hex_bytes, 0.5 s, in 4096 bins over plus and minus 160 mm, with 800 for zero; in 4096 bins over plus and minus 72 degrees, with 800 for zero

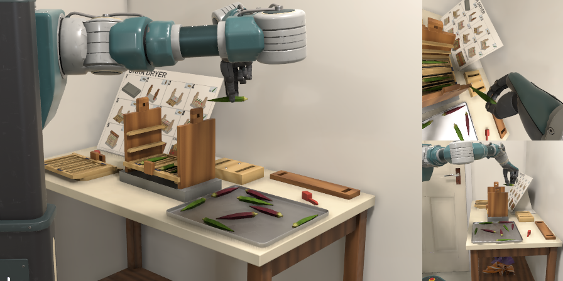R 55 300 1622, 9 100 -2, 7 2 100, 11, tips 15 33 124, 24 60 125, 7 59 126, -10 42 57, -22 41 53. Base. Camera 1342, 0 25 97, 100 0 0

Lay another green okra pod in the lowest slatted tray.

DA6AF4A0A7C06C24EBFFF800800800800800800800800800800800800800800800800800800
